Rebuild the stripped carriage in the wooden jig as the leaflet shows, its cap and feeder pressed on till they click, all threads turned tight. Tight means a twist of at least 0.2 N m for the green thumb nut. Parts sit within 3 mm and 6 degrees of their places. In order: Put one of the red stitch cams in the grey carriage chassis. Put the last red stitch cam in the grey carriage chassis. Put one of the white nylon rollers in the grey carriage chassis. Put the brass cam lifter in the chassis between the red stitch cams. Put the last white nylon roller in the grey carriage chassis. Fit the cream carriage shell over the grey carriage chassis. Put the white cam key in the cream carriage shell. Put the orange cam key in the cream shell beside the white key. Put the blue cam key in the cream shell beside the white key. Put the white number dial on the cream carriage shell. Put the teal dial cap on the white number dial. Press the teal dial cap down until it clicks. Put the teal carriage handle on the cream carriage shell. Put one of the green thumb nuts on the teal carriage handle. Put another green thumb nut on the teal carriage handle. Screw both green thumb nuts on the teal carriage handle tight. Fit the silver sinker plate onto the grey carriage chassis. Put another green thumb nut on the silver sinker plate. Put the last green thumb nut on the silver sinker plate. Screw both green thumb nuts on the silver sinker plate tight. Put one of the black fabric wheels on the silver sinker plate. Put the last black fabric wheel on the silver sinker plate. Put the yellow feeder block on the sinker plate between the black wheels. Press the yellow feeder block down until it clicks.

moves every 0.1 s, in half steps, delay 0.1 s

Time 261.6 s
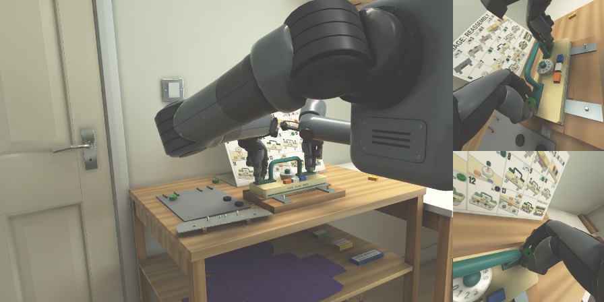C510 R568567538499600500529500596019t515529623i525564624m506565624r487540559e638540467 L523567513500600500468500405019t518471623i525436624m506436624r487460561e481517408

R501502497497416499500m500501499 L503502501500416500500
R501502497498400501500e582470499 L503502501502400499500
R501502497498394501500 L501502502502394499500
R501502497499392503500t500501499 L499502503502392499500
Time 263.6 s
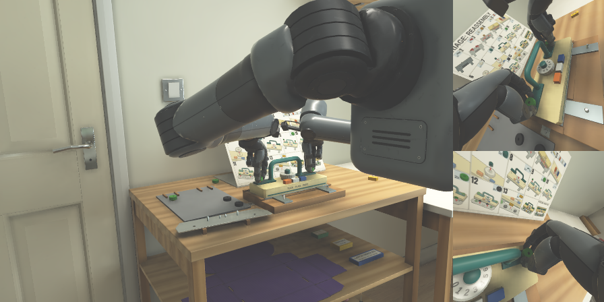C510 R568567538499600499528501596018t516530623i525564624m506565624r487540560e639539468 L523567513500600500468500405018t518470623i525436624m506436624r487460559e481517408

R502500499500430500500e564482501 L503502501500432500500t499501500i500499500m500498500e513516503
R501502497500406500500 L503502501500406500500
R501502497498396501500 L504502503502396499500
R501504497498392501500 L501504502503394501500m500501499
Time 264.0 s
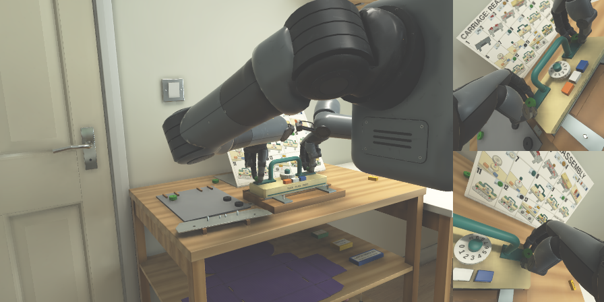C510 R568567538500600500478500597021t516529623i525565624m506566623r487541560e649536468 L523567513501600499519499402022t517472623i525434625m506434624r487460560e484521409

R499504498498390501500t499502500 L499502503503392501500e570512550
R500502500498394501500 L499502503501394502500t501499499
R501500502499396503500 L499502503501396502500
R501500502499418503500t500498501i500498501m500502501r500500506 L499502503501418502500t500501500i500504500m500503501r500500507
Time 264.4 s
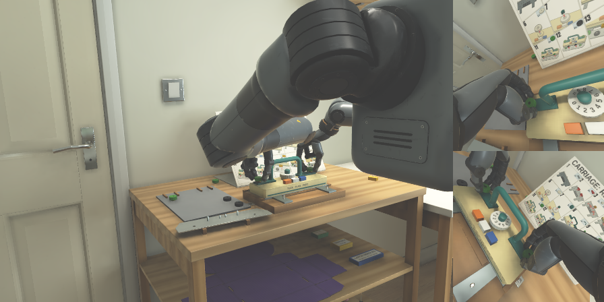C510 R568567537502600500415501552021t516528623i525565624m506566623r487541560e659527470 L523568513501600500583499445022t517473623i525434625m506434624r487460560e499525418

R499500503499454503500 L500502500500456500500t500501501
R497500499499506503500i500497500 L500502500498508501500t500497500i500502499m500501500
R496502497500560500500t501512497i500497499m500495499e509532478 L502502499498560501500t501485497i500506498m500505498r500499499e440498474
R499502498500592500500t503524493i499493497m500490497r500500497 L503502496498594501500t502479494i499509497m500508496r500500497
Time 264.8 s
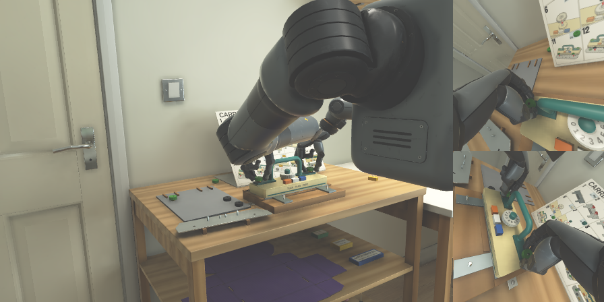C510 R568567538500600500407500536023t516526624i525563625m506568624r487540566e658523473 L523568514500600500592500460020t517473623i525437624m506436624r487460567e508525422

R497500499500606500500t504532487i499488495m500486494 L500502496498606501500t502478493i499509497m500510496
R496500502502610499500t504528489i499487495r500500497 L498502496497608499500t501477491i499511496m500512494r500500497e416482449
R499500503502610499500t504528489i499485495m500486494r500500497 L498502496497610499500t501475490i499513495m500513494r500500497
R499498503502608499500 L498500496499610498500i499512496r500500497
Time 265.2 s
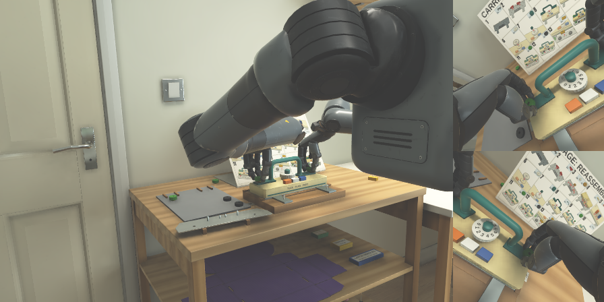C510 R568568537500600499459501591016t516532623i525563624m506566624r487541563e655533467 L524567513500600499537499407016t518469623i525438624m506436624r487460562e490524412

R501498502504606498500t504527489i499486495r500500497 L496500497500606500500r500500497
R501498502504588498500t503525490i499487496m500487495r500500497 L495498498502586499500
R503498501502548499500t503524491i499488496m500488495 L496498500502548499500t500477491r500499497
Rt503523492m500489496r500501498
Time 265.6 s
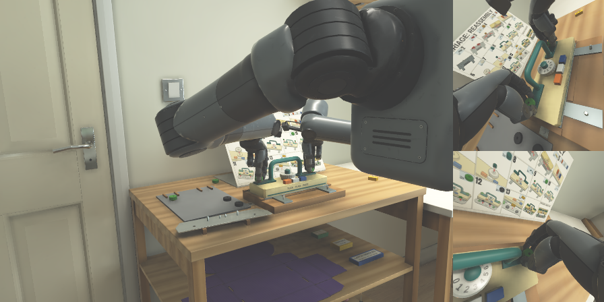C510 R568568538499600500527500596016t516531623i525562624m506566624r487541559e639540467 L524567513500600500470500405016t518469623i525438624m506436624r487459559e481517408

R502498499t503522492i499489496 Lt500479492i499511496m500511495
Rt503521493i499490497r500501499 Li499510496r500499499
Rt502520493m500490496r500501499
Rt501510497i500495498m500495498 L496498500500500500500t500489497i500505499m500506498
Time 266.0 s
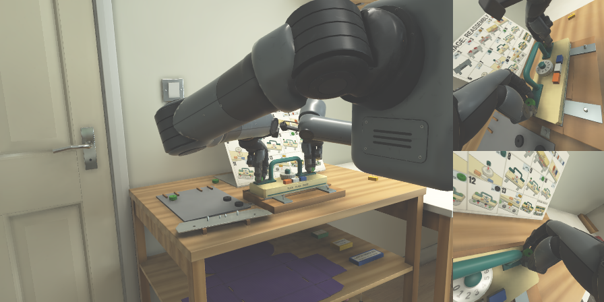C510 R568567538499600500530500596017t516531623i525562624m506565624r487542557e637540467 L524567513500600500467500406016t518470623i525439624m506436624r487458557e481517408

R503498501500502500500t500501500i500499500m500499500r500499500 L496500502500502500500t500499500i500500501m500500501r500501501
R502500499500480500500t500499500i500501500m500501500r500499501 L496500502500482500500t500501500i500499500m500499500
R500500500499440498500t500499500i500501500m500502500 L498502501500442500500t500501500i500499500m500498500e507512501
R501502497497410499500i500502500m500503500 L498502501500410500500i500499499m500499499
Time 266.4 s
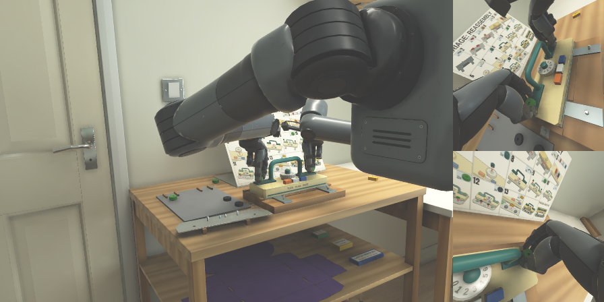C510 R568567538500600500519500598021t517528624i525564625m506566624r487541557e639540467 L524567513500600500477500403020t519472623i525436624m506434625r487459558e481517408

R501504497498396501500m500502500 L499502503500398500500
R501504497499390503500t499500499m500499500 L500504504502394499500
R499504498499390503500 L499504503503392501500e566516547
R500502500499390503500m500498500 L499502503501392502500t500500499
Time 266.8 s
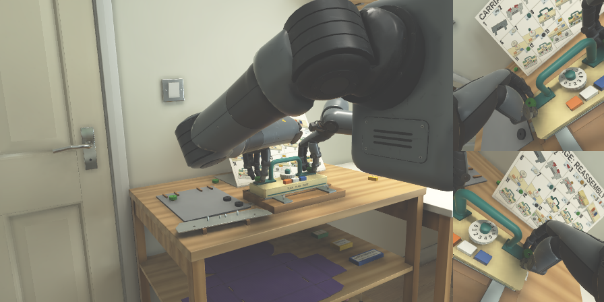C510 R568567537501600500455501589023t517527624i525565625m506568624r487541558e654535467 L523567513501600500542499409022t518473623i525435624m506434624r487459558e489524411

R500500500499390503500 L499500503501392502500t500499499i500501500
R500500500499406503500t500499500m500496500r500499509 L501502502501410502500t499500500i500501501m500503501r500501509
R498500496497444504500i500496499m500496500 L503502501501446502500t499501501i500502501
R495500491497492504500t501501500m500501500 L502500499500496500500i500503501m500504501e504490507
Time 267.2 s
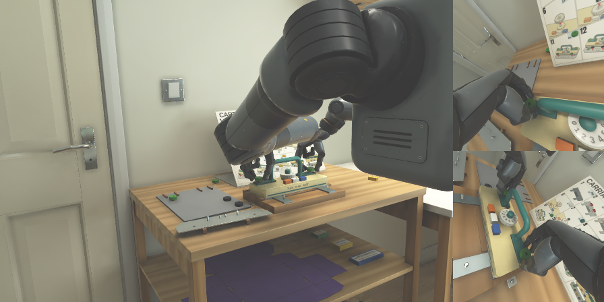C510 R569567539501600501404501530027t516525623i526572626m506564624r487540563e657525472 L523568514500600500595500468022t517474623i525436624m506435624r487460563e507525422

R496502488498546501500t501510498i499490498m500498499r500500501 L500500496500552500500t500492498i500502499m500503498r500500501e446496478
R498502487500586500500t502522494i499485496m500493496r500500497 L501500493498588501500t502480494i500507497m500508496r500500498
R495500491502602499500t504531489i499482494m500487494 L502502495497604499500t503471490i499511495m500512494r500500497
R493500495503606501500i499483495r500500497 L501500497497610499500t502473490i499512496m500513494r500500497e413484448
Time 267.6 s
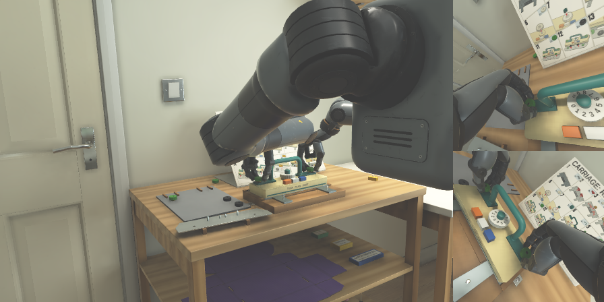C510 R569568538501600499425501566017t515530622i525566625m506561622r487540564e659527470 L523568514500600500574500432017t518471623i525439624m506436624r487460565e500525418

R492500497503608501500t506526490i499484495m500490496r500500497 L499500498499610498500t502473490i499513496m500515493r500500497
R492498497503608501500r500500497 L498500496499610498500r500500497
R495498498503606501500r500500497 L498498496499606498500t501474490i499511496r500500497
R495498498503594501500t504519494i499489497m500493497r500500499 L497498499500594500500t501482494i499508497m500510496r500500499
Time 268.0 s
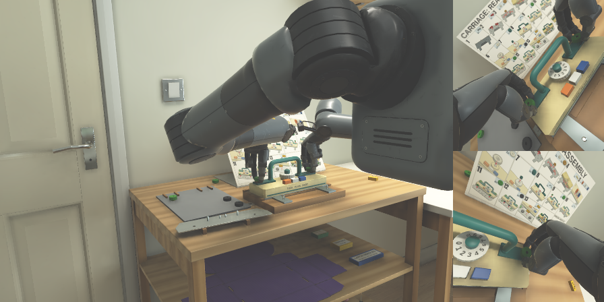C510 R569568538500600499495501600015t514531622i525565624m506560622r487540561e650536467 L524568513499600499501499400015t518470623i525440624m506436624r487460561e485521409

R493498499502556499500t501506498i500497499m500498499r500500501 L496498500502558499500t500495499i500503499m500503499r500500501
R494498501500512500500t500500499i500501500m500501500r500500502 L496498502501514497500t500501500i500499500m500499500r500500502
R496500500500458500500t500499500i500502500m500501500 L499500503501460497500i500499500m500499500
R495500498500416500500t501500500m500501500 L501502502502418499500t499501500i500499500m500498500
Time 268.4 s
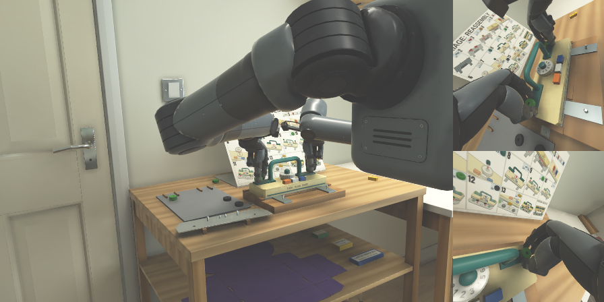C510 R569567538500600500529500596018t513529622i525566624m506561623r487540561e639539468 L524567513500600499468499405018t519472623i525438624m506436624r487460561e481516408

R496502497498396501500 L501502502503400501500
R498502496498392501500m500500499 L501502502502394499500
R496502497498392501500i500499500m500499499e564452510 L499502503502392499500
R496504497498392501500 L496502502500392500500
